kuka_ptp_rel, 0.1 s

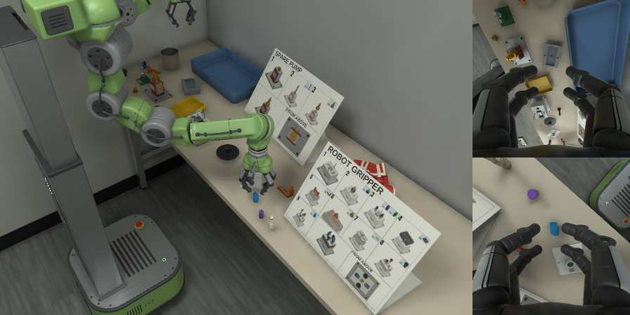R joints 43 -11 56 57 134 126 -36, 386 -491 80, 0 -3 -100, -61 79 -2, 29, tips 18 -23 146, 18 23 147, -18 23 147, -18 -23 146. L joints 10 22 75 22 105 165 -100, 586 287 321, 0 0 -100, 97 -26 0, 40, tips 18 28 146, 18 -28 146, -18 -28 146, -18 28 147. Torso joints 796. Base. Camera -256 -1252 1124, 43 60 -68, 81 -59 -1

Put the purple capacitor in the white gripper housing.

R: PTP_REL {A1 1.67, A2 1.48, A3 -0.30, A4 -1.94, A5 0.68, A6 -0.72, A7 -5.15}
L: GRIP(39.5)
